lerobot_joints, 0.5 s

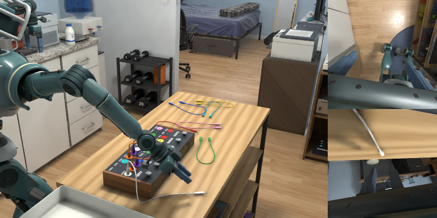R joints 5 112 -67 78 -56 -2 17, 280 -808 879, 47 -53 -71, 76 65 2, 28. L joints -21 126 52 115 -48 96 -130, 331 252 1152, 0 0 -100, 0 -100 0, 110. Torso joints 360. Base. Camera -575 -1460 1621, 68 61 -41, 67 -74 1
{"right_j1.pos": 4.8, "right_j2.pos": 111.6, "right_j3.pos": -66.6, "right_j4.pos": 78.1, "right_j5.pos": -56.4, "right_j6.pos": -1.6, "right_j7.pos": 17.1, "right_grip.pos": 25, "left_j1.pos": -20.6, "left_j2.pos": 125.9, "left_j3.pos": 52.2, "left_j4.pos": 115.4, "left_j5.pos": -48.4, "left_j6.pos": 96.3, "left_j7.pos": -129.5, "left_grip.pos": 100, "t1.pos": 360.3, "forward.pos": 0.0, "left.pos": 0.0, "turn_left.pos": 0.0}

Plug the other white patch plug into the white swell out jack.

{"right_j1.pos": 38.2, "right_j2.pos": 106.5, "right_j3.pos": -86.6, "right_j4.pos": 74.1, "right_j5.pos": -60.4, "right_j6.pos": 6.0, "right_j7.pos": 4.3, "right_grip.pos": 25, "left_j1.pos": -20.6, "left_j2.pos": 125.9, "left_j3.pos": 52.2, "left_j4.pos": 115.4, "left_j5.pos": -48.4, "left_j6.pos": 96.3, "left_j7.pos": -129.5, "left_grip.pos": 100, "t1.pos": 360.3, "forward.pos": -0.1, "left.pos": 0.0, "turn_left.pos": 0.0}
